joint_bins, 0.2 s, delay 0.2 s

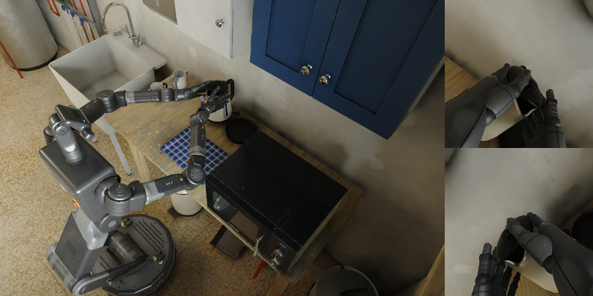R joints 70 16 -61 68 22 -32 131, 742 11 1069, 48 86 -18, 85 -50 -16, 49, tips 68 87 87, 35 146 93, 7 157 98, -23 149 92, -48 124 81. L joints 79 22 -76 68 34 -22 133, 733 -2 1068, 38 -90 -19, -89 -41 17, 51, tips 69 -87 86, 35 -148 90, 6 -158 97, -24 -149 92, -49 -124 82. Torso joints 291. Camera -132 -910 2261, 44 42 -80, 68 -73 0

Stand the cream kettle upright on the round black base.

128 128 128 128 128 128 128 91 128 128 128 128 128 128 127 128 128 128 128 128 128 128 128 128 128 128 128 127 128 128 94 128 128 128 127 128 127 128 128 129 128 128 128 128 128 128 128
